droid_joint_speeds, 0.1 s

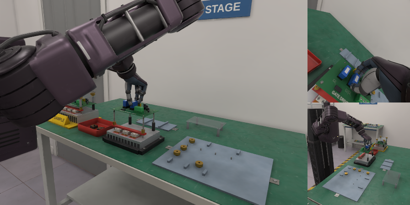R joints 122 24 -117 117 72 -66 97, 485 -13 150, 0 -1 -100, 100 1 0, 24, tips 13 21 105, 21 58 105, 5 58 105, -9 36 47, -18 35 43. Torso joints 565. Base. Camera -59 -476 324, 80 55 -24, 57 -82 2

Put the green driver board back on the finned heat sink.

[-0.03, 0.01, -0.02, 0.01, -0.05, 0.01, 0.02, 0.89, 0.000, 0.000, 0.000, 0.000, 0.000, 0.000, 0.000, 0.000, 0.000, 0.000, 0.000, 0.000, 0.000, 0.000, 0.000, 0.000, 0.000, 0.000, 0.00]
